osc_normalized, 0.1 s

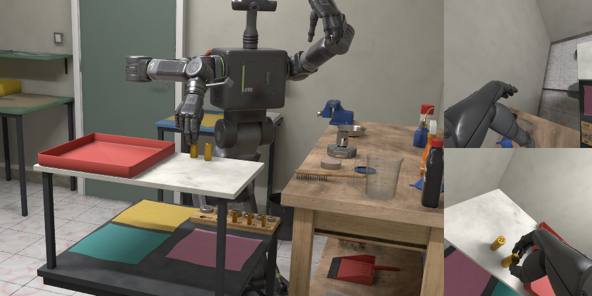R 519 -456 377, 1 0 -100, 79 -61 1, 18, tips 16 29 124, 24 63 125, 7 60 125, -10 40 61, -21 40 55. L 505 -10 680, 0 0 -100, -100 0 0, 96, tips 15 12 123, 21 -106 124, 4 -106 125, -13 -107 122, -28 -104 102. Base. Camera 2014 -1050 767, -88 41 -25, 41 91 3

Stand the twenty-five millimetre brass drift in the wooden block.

[0.000, 0.001, 0.032, 0.000, 0.000, 0.000, 0.94, 0.000, 0.000, 0.000, 0.000, 0.000, 0.000, 0.000, 0.000, 0.000, 0.000, 0.000, 0.000, -0.002, 0.001, -0.009, 0.000, 0.000, 0.000, 0.000, 0.000, 0.000, -1.00, 0.000, 0.000, 0.000, 0.000, 0.000, 0.000, 0.000, 0.000, 0.000, 0.000, 0.000, 0.000, 0.000, 0.000, 0.000, 0.000, 0.000, 0.000]
